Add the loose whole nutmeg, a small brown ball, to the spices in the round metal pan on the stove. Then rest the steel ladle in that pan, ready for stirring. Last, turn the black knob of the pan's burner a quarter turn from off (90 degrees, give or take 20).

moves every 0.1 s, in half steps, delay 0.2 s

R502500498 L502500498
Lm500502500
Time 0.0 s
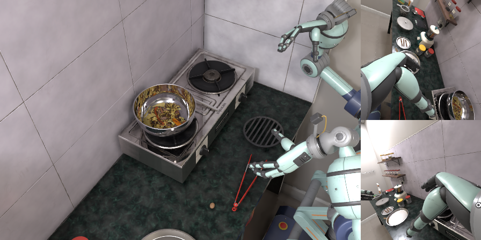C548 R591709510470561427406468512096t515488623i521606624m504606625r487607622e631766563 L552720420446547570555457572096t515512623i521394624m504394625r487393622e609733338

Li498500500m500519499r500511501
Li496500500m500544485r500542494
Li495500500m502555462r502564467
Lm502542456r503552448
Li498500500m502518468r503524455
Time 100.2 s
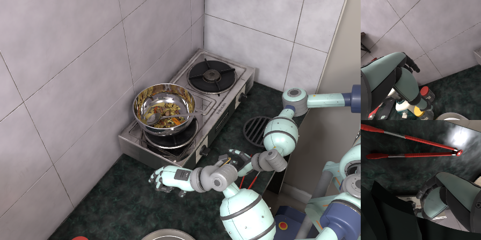C548 R538809478433514573476589461025t515527625i524567625m506567625r490540566e606780522 L482745407464593511589537474057t515503624i515404626m506456574r490460566e568754340

hold
hold
hold
hold
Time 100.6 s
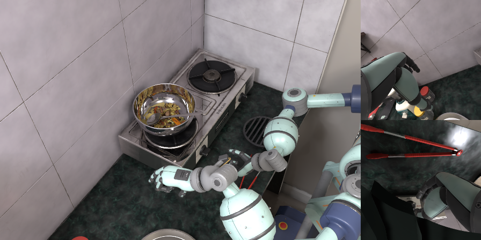C548 R538809478433514573476589461025t515527625i524567625m506567625r490540566e606780522 L482745407464593511589537474057t515503624i515404626m506456574r490460566e568754340

hold
hold
hold
hold
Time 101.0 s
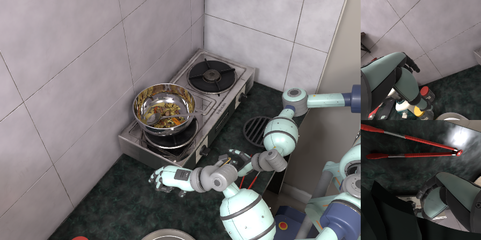C548 R538809478433514573476589461025t515527625i524567625m506567625r490540566e606780522 L482745407464593511589537474057t515503624i515404626m506456574r490460566e568754340

hold
hold
hold
hold
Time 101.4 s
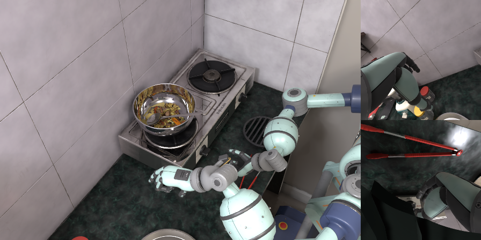C548 R538809478433514573476589461025t515527625i524567625m506567625r490540566e606780522 L482745407464593511589537473057t515503624i515404626m506456574r490460566e568754340

hold
hold
hold
hold
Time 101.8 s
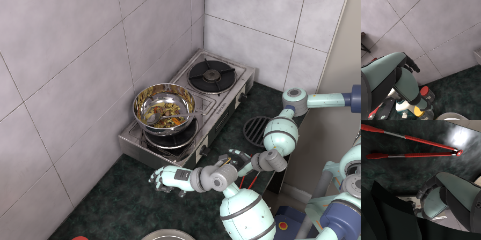C548 R538809478433514573476589461025t515527625i524567625m506567625r490540566e606780522 L482745407464593511589537474057t515503624i515404626m506456574r490460566e568754340

hold
hold
hold
hold
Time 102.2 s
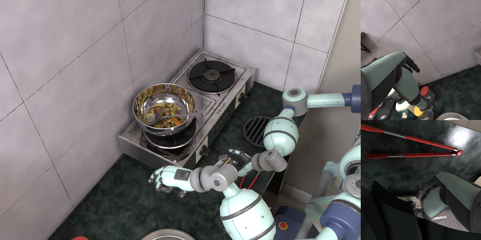C548 R538809478433514573476589461025t515527625i524567625m506567625r490540566e606780522 L482745407464593511589537474057t515503624i515404626m506456574r490460566e568754340

hold
hold
hold
hold
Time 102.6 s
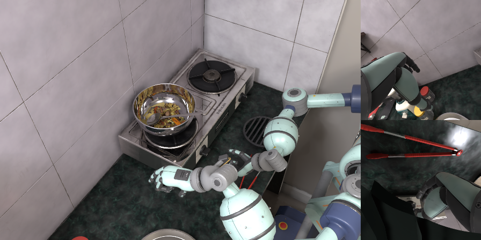C548 R538809478433514573476589461025t515527625i524567625m506567625r490540566e606780522 L482745407464593511589537474057t515503624i515404626m506456574r490460566e568754340

hold
hold
hold
hold
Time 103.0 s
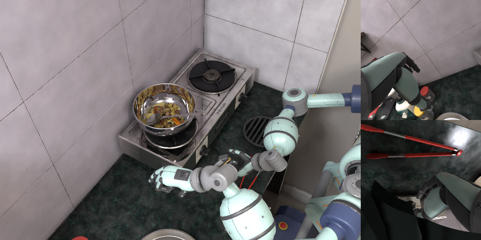C548 R538809478433514573476589461025t515527625i524567625m506567625r490540566e606780522 L482745407464593511589537474057t515503624i515404626m506456574r490460566e568754340

hold
hold
hold
hold
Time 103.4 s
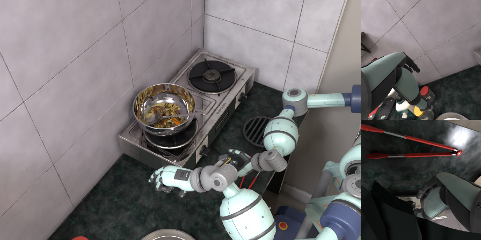C548 R538809478433514573476589461025t515527625i524567625m506567625r490540566e606780522 L482745407464593511589537474057t515503624i515404626m506456574r490460566e568754340

hold
hold
hold
hold
